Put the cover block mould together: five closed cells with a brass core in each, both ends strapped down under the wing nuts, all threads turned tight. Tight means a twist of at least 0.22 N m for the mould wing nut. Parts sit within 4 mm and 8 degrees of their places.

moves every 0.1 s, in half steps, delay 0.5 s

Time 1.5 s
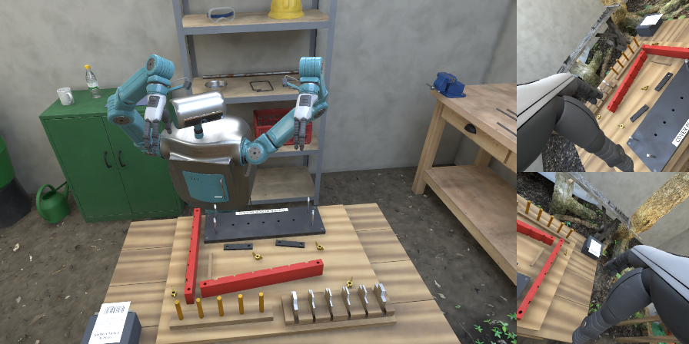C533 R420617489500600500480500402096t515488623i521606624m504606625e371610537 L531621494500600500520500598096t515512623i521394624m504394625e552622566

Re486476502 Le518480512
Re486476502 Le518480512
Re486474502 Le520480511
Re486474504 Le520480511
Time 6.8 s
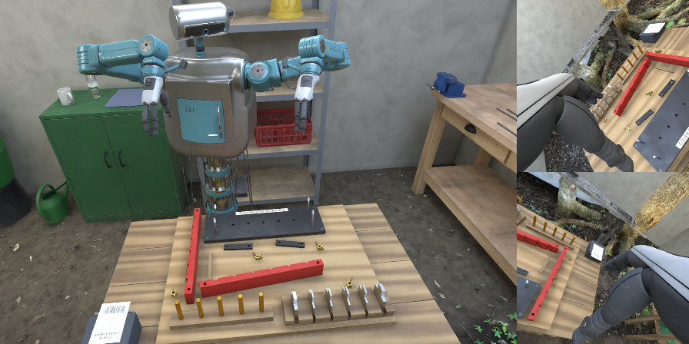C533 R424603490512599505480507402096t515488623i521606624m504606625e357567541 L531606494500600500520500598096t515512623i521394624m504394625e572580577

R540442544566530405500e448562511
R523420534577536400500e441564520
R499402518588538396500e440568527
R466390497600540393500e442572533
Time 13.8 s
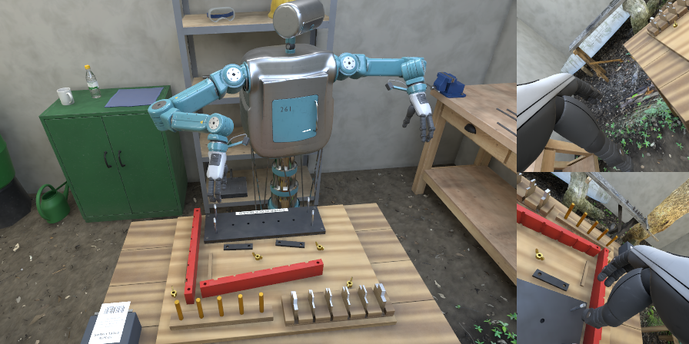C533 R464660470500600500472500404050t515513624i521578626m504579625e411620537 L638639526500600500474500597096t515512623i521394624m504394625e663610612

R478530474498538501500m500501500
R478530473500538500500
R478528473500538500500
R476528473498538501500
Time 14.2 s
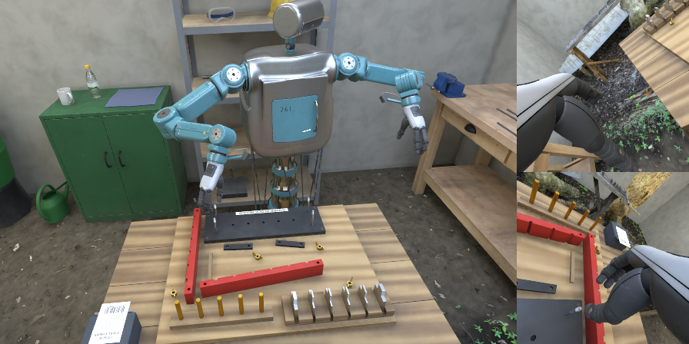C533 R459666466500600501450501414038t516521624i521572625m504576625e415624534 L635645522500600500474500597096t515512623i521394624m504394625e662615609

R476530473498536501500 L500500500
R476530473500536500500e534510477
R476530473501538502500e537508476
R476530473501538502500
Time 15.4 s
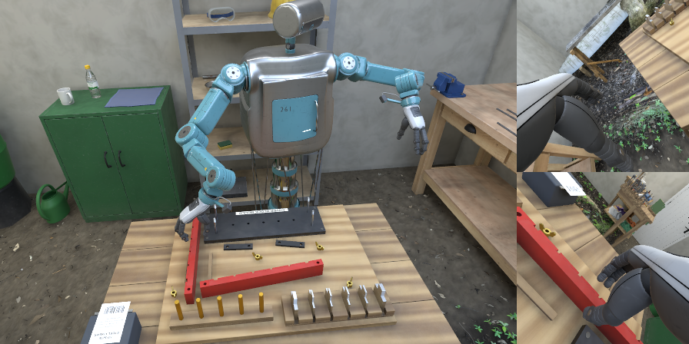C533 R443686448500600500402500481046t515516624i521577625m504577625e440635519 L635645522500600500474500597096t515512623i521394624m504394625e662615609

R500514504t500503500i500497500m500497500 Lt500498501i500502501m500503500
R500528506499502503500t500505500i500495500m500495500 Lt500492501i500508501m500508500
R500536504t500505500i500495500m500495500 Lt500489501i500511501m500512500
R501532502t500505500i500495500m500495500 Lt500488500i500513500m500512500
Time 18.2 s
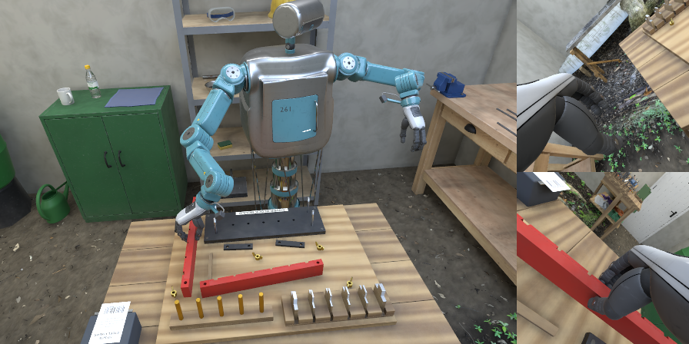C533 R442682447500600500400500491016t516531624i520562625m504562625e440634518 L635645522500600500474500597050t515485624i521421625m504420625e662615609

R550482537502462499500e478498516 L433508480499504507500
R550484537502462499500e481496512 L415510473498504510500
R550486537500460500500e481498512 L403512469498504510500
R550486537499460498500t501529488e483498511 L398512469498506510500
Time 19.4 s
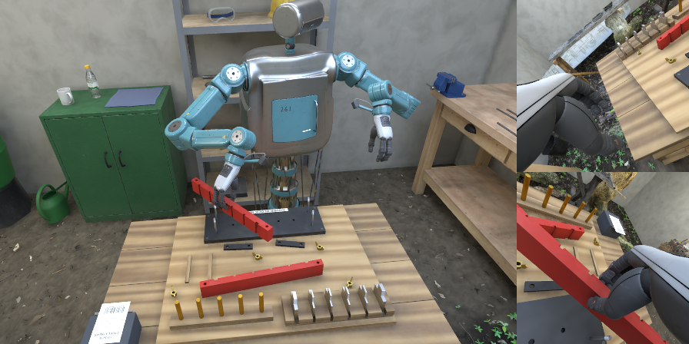C533 R473668471500600500442499419016t516531624i519562625m504561625e425632528 L596650511486599499481499598050t515485624i521421625m504420625e646636577

R549490538500462500500e502500499 L398512469497506512500
R548492536500464500500e503502497 L401512470496506510500
R544494533502466499500 L405510470496504510500
R535494527501472497500 L415510473498504510500
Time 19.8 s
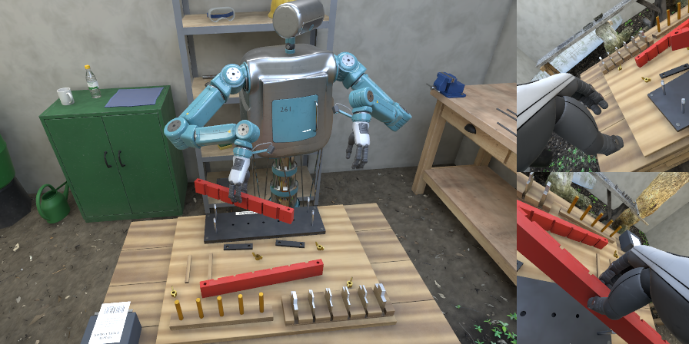C533 R484667479500600500468500405016t516531624i519562625m504561625e424632529 L574652504479598498485499599050t515485624i521421625m504420625e632641564

R526494520499480498500 L435508480499504507500
R517494515500488500500 L459504489498502505500
R509494507500494500500 L481500495
hold
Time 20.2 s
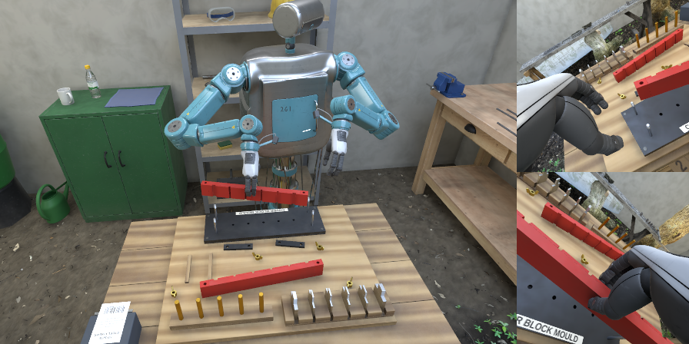C533 R494667487499600499495499400016t515531624i519562625m504562625e425633528 L552654497471596497489499599050t515485624i521421625m504420625e617644555

hold
R498492501
R498494501 L501504502t500497500i500503500m500502500
R498502501499500498500t502527489i501481492 L502516504t500494500i500505500m500505500
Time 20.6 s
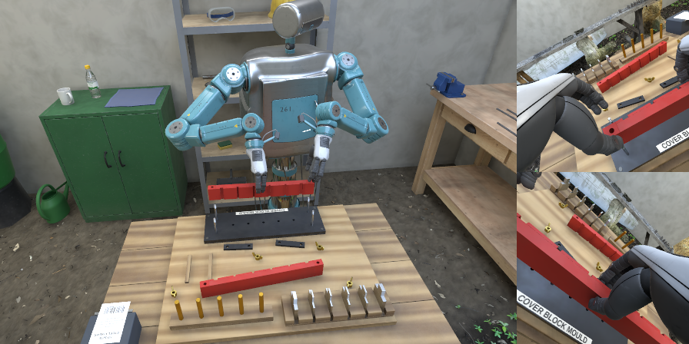C533 R499667490500600500508500400016t514531624i520562625m504562626e426633528 L539656494467594497491500600050t515485624i521421625m504420625e610645553

R498510501498500496500t502526490i501482493m500490495 L502534504i500505500e511512515
R498514501498502494500 L503556503t500496500i500505500m500505500e514520522
R498510501t502525490i498484493 L503568503t500496500i500505500m500505500
R498504501499500498500i498484494 L502562504501500502500i500505500m500505500
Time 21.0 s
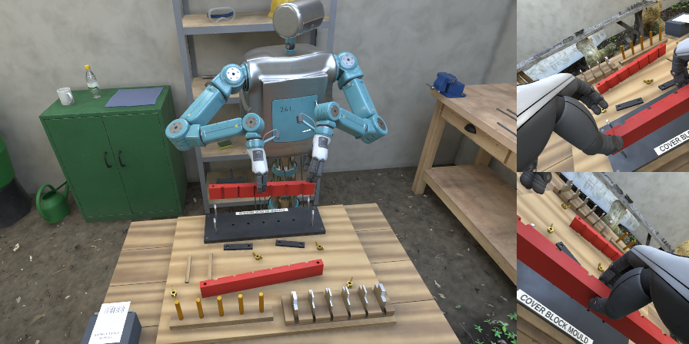C533 R499667490500600499509499400016t514531624i520562625m504562626e426633528 L539656493466594497491500600050t515485624i521421625m504420625e610645553

R498496501499500498500t503525491 L501546502t500502500i500505500m500505500
L500524500i500505500m500505500
R501492502 L500508500i500505500m500505500
Li500505500m500505500
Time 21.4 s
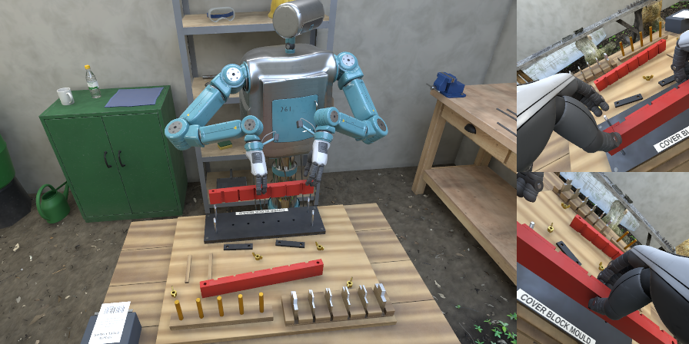C533 R499670490503600498508498400016t514531624i522561625m504563626e424634531 L540665494466594497491500600038t515480624i521427625m504426625e611649557

Li500505500m500505500
Li500505500m500505500
Li500505500m500505500
Li500505500m500505500
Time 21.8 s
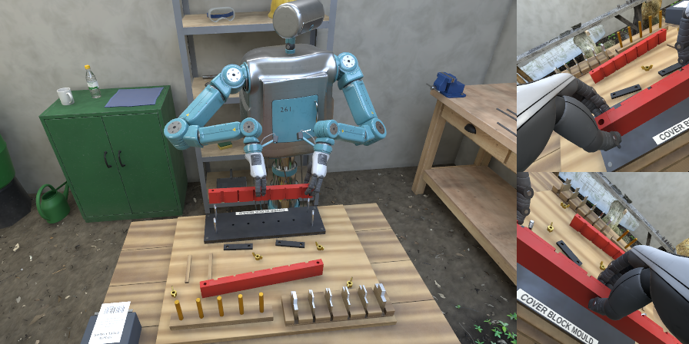C533 R498671490504600498508498400016t514530624i521561625m504562625e423634531 L540673494466594497491500600033t515480624i521432625m504432625e612652560

Rt504525490i499485494m501491496 Li500505500m500505500
Li500506500m500505500
Li500506500m500505500
Li500505500m500505500
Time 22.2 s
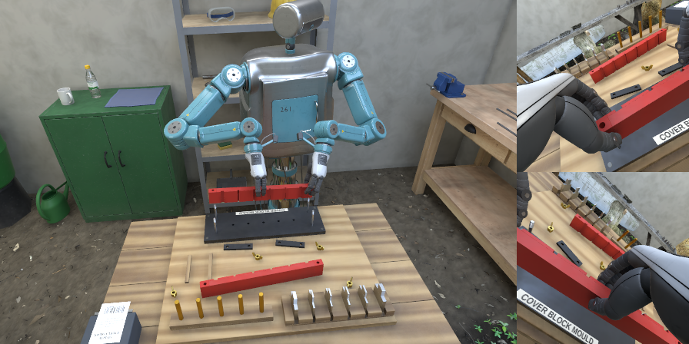C533 R498671490504600498508498400016t514530624i521561625m504562625e423634531 L540673494466594497491500600028t515481624i521438625m504438625e612652560

L500500500499502498500t500492499i500504498m500501499
R500496500498504496500 L500496496498504496500t501481496i499509495m500503497
R500500500499508492500 L502494490500508494500t502471493i499514493m500505496
R500504500499508492500t505525491 L502500490500508494500t502472492i498517492m500507496
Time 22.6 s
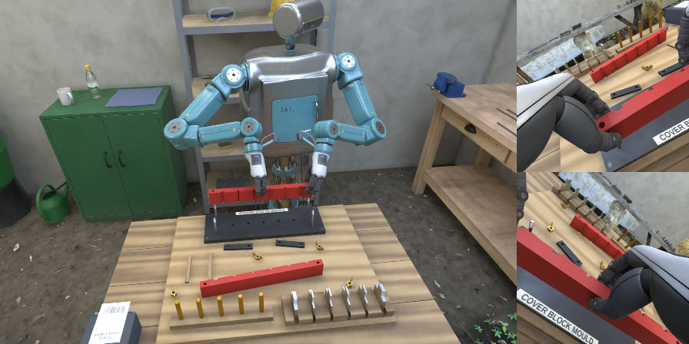C533 R498671490504600498508498400016t514530624i521561625m504562625e423634531 L540673494466594497491500600022t515481624i521444626m504444625e612652560

R500506500 L501508493t502473493i498519492m501509497
R502508499499502498500 L499510498499502498500
R503506501 L498510501t500472492m501507497
Lm500508496
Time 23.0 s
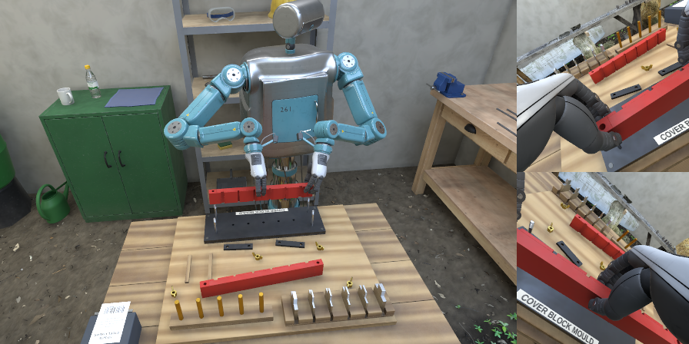C533 R499671490504600498507497400016t514530624i521561625m504562625e423634531 L540673493467594497492500600018t515480624i521447626m504447625e612651559

L501502502
hold
hold
hold
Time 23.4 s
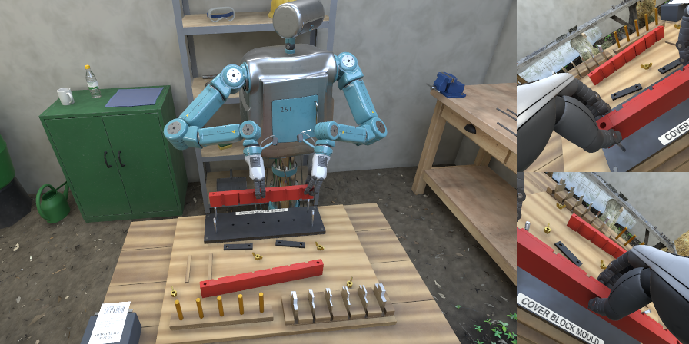C533 R499674490508600497503496400017t514530624i521561625m504562625e422635533 L540674492470595498496501600016t516478624i521447626m505447625e612650558

R500510500t506526491 L501516502
R500528500 L501534502
R501540502 L501546502
R501542502 L501548502
R501542502 L501548502
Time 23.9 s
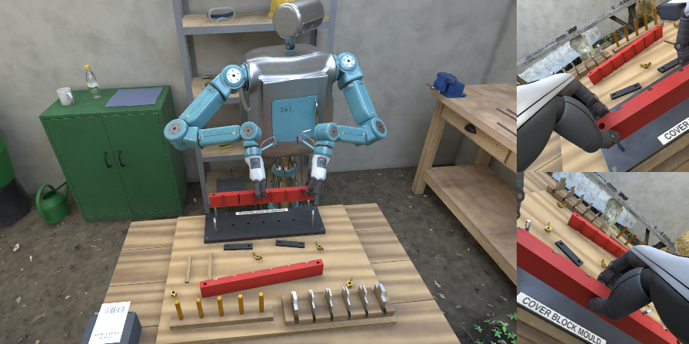C533 R499674490508600497503497400017t514530624i521561625m504562625e423636533 L540674492470595498496501600016t515478624i519447626m505447625e611650558

R501540502e501508508 L501546502e501508513
R500532500e502506506 L501538502
R500520500e502506504 L501526502
R501508502e501504502 L501514502
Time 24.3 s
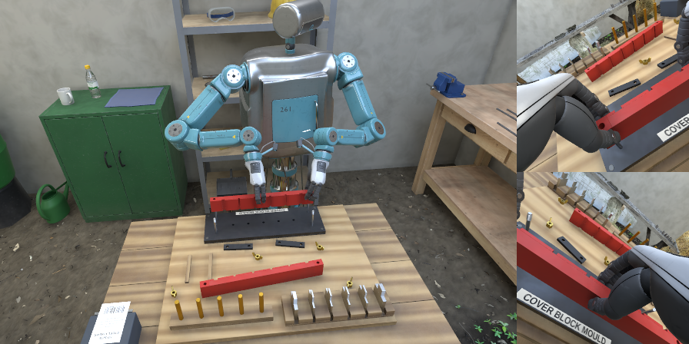C533 R499682490508600497503497400017t514530624i521561625m504562625e423639536 L540682492470595498496501600016t515478624i519447626m505447625e611653561

hold
hold
hold
R500500500t503513496i499492497m500495498 L501500502t501486497i500510496m500504498
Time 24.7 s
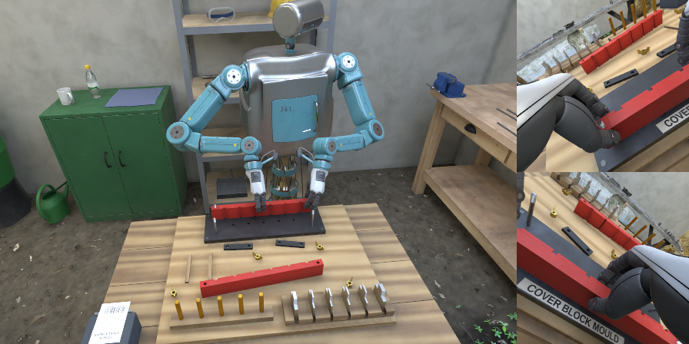C533 R499690490508600497503497400017t515530624i521561625m504562625e423640537 L540690492470595498496501600016t515478624i519447626m505447625e611654563

Rt500499500i500499500m500499500 L501498502t500501500i500501500m500501500
Ri500501500m500501500 Li500499500m500499500
Rt500499500i500502500m500502500 Lt500502500i500499500m500499500
Rt500499500i500502500m500503500 Lt500502499i500498499m500498499
Rt500498500i500503500m500503500 Lt500502499i500498499m500498499
Rt501492500i500508500m500508500 Lt500505500i500488499m500486500
Rt501492500i500510500m500509500 Lt500508501i500479499m500484500
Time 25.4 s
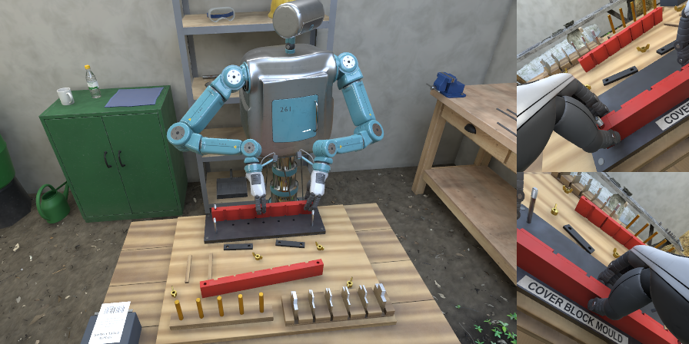C533 R499691490508600497503496400018t514529624i521561625m504563625e423641537 L540691492470595498496501600018t515478624i519446626m505446626e611655563

Lt500505501i501484500m500485500
R500496500 L500496500t501500500i501492500
R500482500i500502500 L500480500t501496500i501499500
R500462500 L500462500t501495500
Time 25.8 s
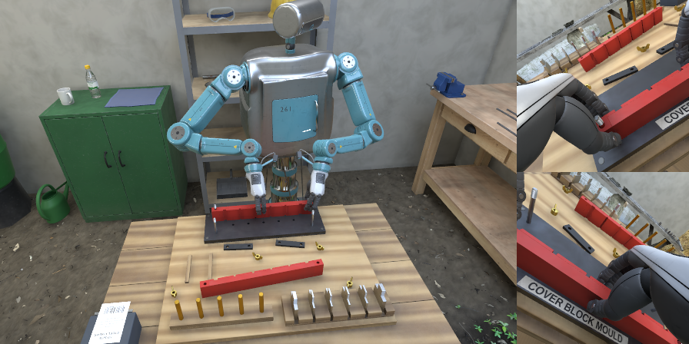C533 R499691490508600497503496400024t514526625i521564625m504566625e423641537 L540691492470595498496501600024t515481624i519443625m505443625e611655564

R500438500 L500438500t500496500
R500420500 L500422500t500497500
R500416500 L499416498
R500424500e501472476 L499424498
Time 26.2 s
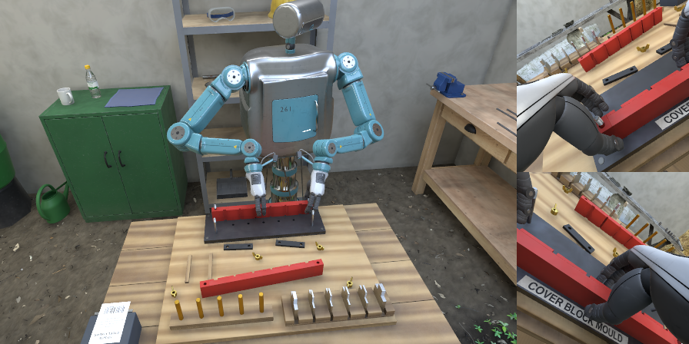C533 R499691490508600497503497400040t515519625i521574625m504574625e423640537 L540691492470595498496501600045t515486624i520425625m505426625e611655563

R500442500 L500442500
R500462500 L500462500
R500482500 L500482500
R500494500
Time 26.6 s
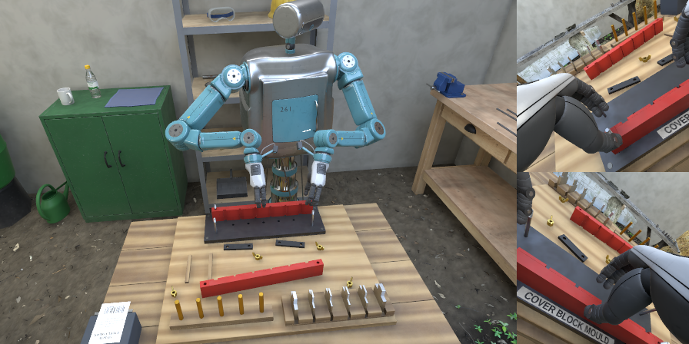C533 R499677490508600496503496400041t515519625i521574625m504574625e423636533 L540677492470595498496501600041t515481625i521425625m505426625e611651559

hold
L500500500
B501499499
B508495493
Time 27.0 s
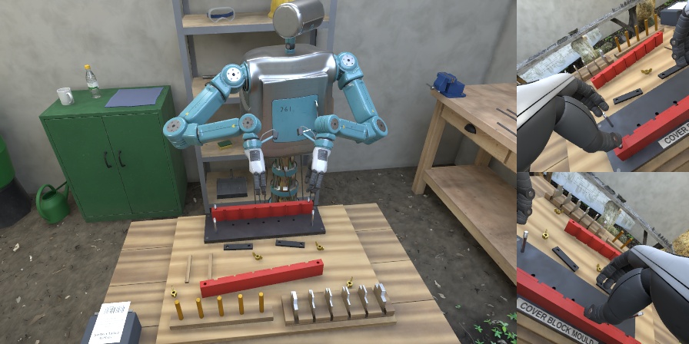C533 R499666490508600497503496400041t515519625i521574625m504574625e423633531 L540667492470595498496501600040t515481625i521425625m505426625e611648556

B520487482
B532478470
B540472462
B543470460
B539473463
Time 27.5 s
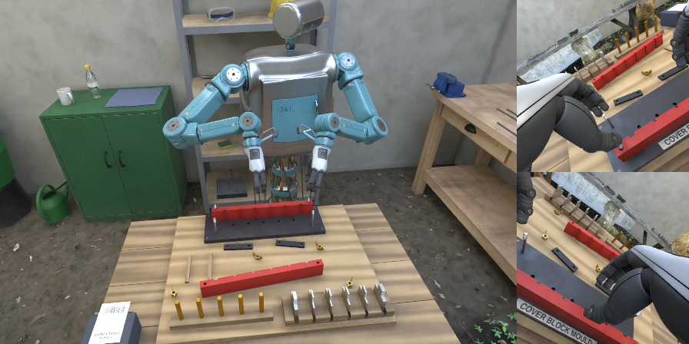C533 R498665490508600496502496400041t515519625i521574625m504574625e422633530 L539665491470595498497501600040t515481625i521425625m505426625e610647553

B530480471
B517489483
hold
hold
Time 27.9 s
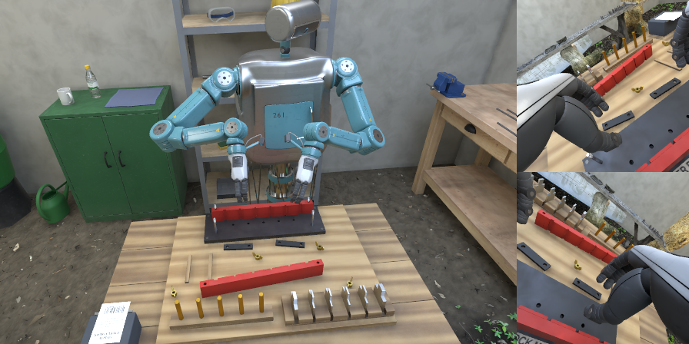C533 R481666476508600496493496400041t515519625i521574625m504574625e412633525 L523666474470595501506501600040t515481625i521425625m505426625e602647535

hold
hold
hold
hold
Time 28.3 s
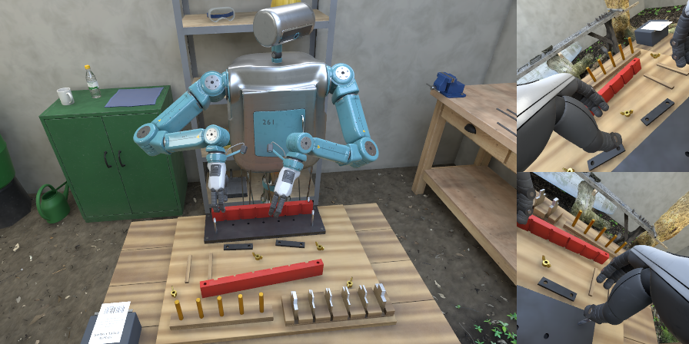C533 R467666467508600496485497401041t515519625i521574625m504574625e400633520 L508666461470595504513500599040t515481625i521425625m505426625e589647512

hold
R498506479500496500500t500497500i500503500m500503500 L512508486500496496500t500503500i501497500m500497500
R494516455501492502500 L525518468501492491500
R490524430502488504500t500498500 L541528448502486488500
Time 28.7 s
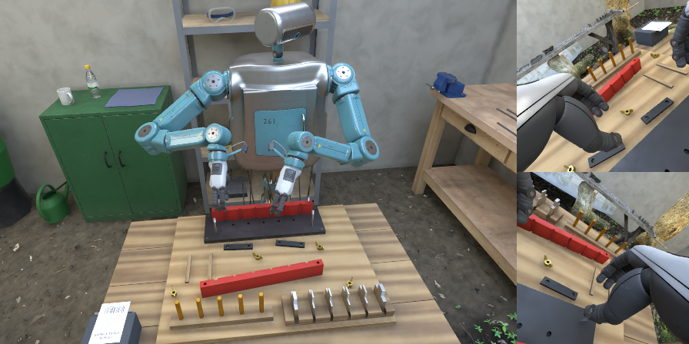C533 R468666468507600495486497401041t515519625i521574625m504574625e400633521 L509666463470595503513501599040t515481625i521425625m505426625e590647513

R490530413502486504500 L555536434500482485500
R488532403502484504500 L560540427501480482500
R488534399502482504500 L561540424501478482500
R485536398500482504500 L561542422500478480500
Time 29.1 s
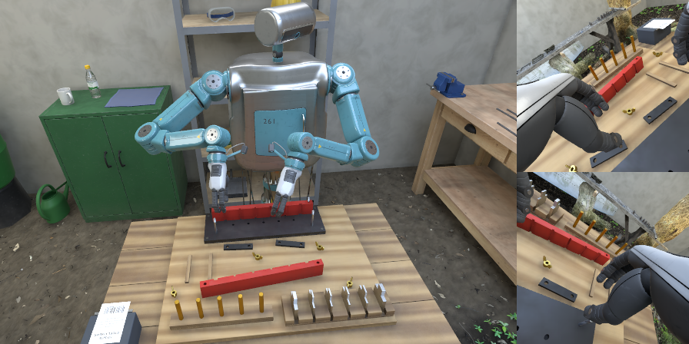C533 R467666465507600496488497401043t515518625i521576626m504576625e400633520 L511667461472596503511500599043t515482625i521424625m504424625e590647513

R485536398499482503500 L560542425500480480500
R487534397499482503500 L557540428501480482500
R487534397500482504500e551492450 L551536435500482485500e476476480
R488534403500484504500 L536532457500488489500
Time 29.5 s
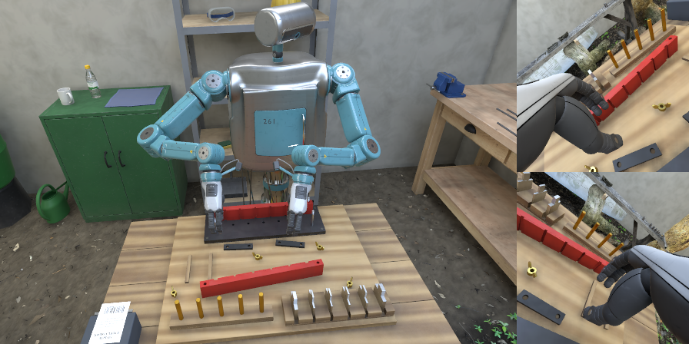C533 R465674444504600499500499400046t515517625i521577625m504577625e405633515 L524676444484599501496499600046t515484624i522422625m504423625e589644510

R490530413500486504500 L519528477500494494500
R493530442499490503500 L506518493
R496528469498494501500
R497518488
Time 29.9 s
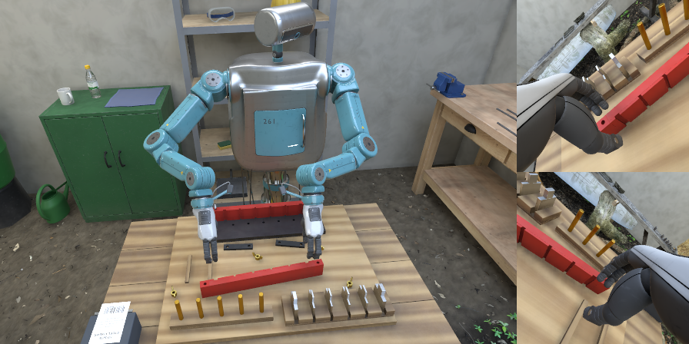C533 R462680425503600500512499401046t515517625i521577625m504577625e411634509 L535683431496600501483499599046t515484624i522422625m504423625e585641507

hold
hold
hold
R500518500t500506500i500495500m500495500 L499518498t500494500i500505500m500505500
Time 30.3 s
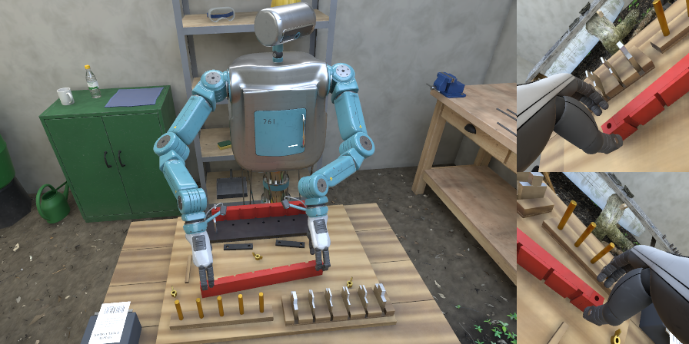C533 R460687410500600500520500402046t515517625i521577625m504577625e423632499 L539688426500600501479499598046t515484624i522422625m504423625e582639506

R500536500501500502500 L500534496
R500544500t500506500i500495500m500495500 L499542498497500499500t500494500m500505500
R499536498t500505500i500495500m500495500 L500538500t500495500i500504500m500505500
R500522500t500505500i500495500m500495500 L500524500t500496500i500504500m500505500
R500508500t500505500i500495500m500495500 Lt500496500i500504500m500505500
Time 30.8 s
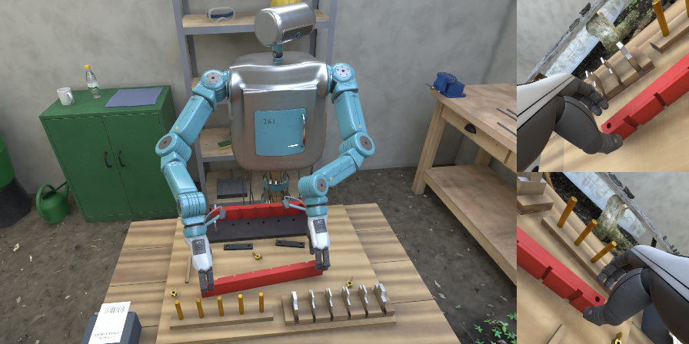C533 R459689409500600500521500402044t515517625i521576626m504576625e425633499 L539689426500600500479500598044t515483625i522423625m504424625e582640506

R500502500t500505500i500494500m500495500 L498502501t500496500i500504500m500505500
Rt500505500i500494500m500495500 Lt500495500i500504500m500505500
Rt500505500i500494500m500495500 Lt500495500i500504500m500505500
Rt500500499i500494500m500495500 Lt500498500i500504500m500505500
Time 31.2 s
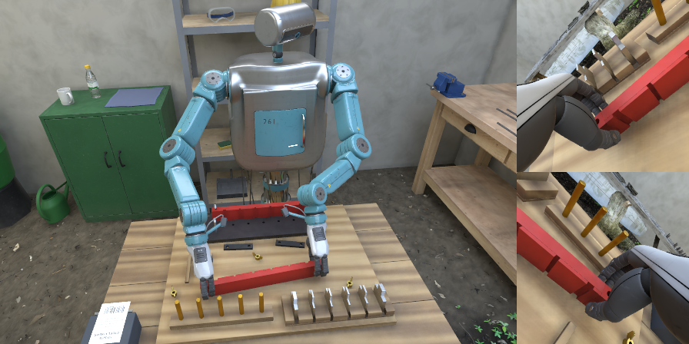C533 R459697409500600500521500402032t515524625i521570626m504570625e428635498 L539697426500600499479501598032t515476625i521429625m505430625e580642507

Rt500503499i500498499m500499499 Lt500501500i500504500m499500500
Rt501511497i499494498m500498499 Li500504500
R500502500t502520494i499491496m500496498 Li500504500
R500500500t502524492i499487495m500494497
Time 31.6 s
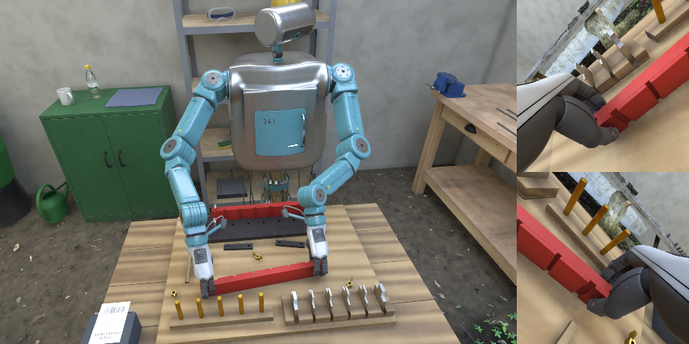C533 R459697409500600500521500402020t515529625i521563626m504564626e428636499 L539697426500600499479501598021t515472625i521434625m505436625e580642507

R502494499 L502496499t500490498i499504499m501503499
R502486499 L502488499t501481495i499508497m501506498
R500472500 L500474500t502475492i499511495m501508497
R499458507 L499460507t502478492i499513495
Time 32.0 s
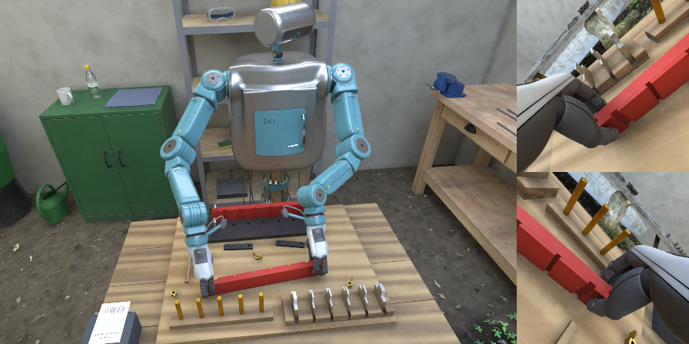C533 R459697409500600500521500402018t515529625i521562625m504563625e428636499 L539697426500600499479501598021t515473625i521438625m504437626e580642507

R500448530500502500500 L500452526500502500500i499514495m500508497
R500450556 L502448547500504500500t502479493
R499456581500504500500 L502454566500504500500e553510517
R501462595500506500500e428492550 L503462579500504500500e553512523
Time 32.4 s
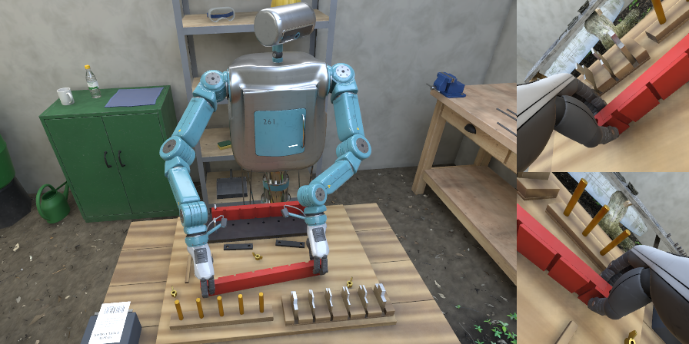C533 R460696409500600500521500402017t515531624i521562625m504563625e428636499 L539696426501600500479501598017t515470625i521438625m504438625e580642507

R501466601500506500500e432488550 L503466585502506499500e550514527
R501466601502506499500 L503464585503506501500e544514527
R500466602502506499500 L503466585503506501500e539512525
R501464600502506499500 L503466585500506500500e533510523
